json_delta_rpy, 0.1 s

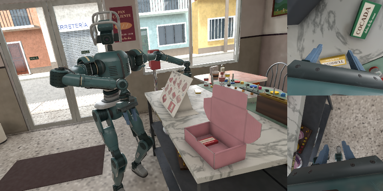R 454 -189 127, 18 2 -98, 3 -100 -2, 41. L 186 727 77, 0 0 -100, -20 98 0, 76. Base. Camera 1151 -658 530, -74 61 -30, 66 74 -11

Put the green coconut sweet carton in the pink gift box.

{"base": {"forward": -19.3, "left": 11.7, "turn_left": 0.4}}
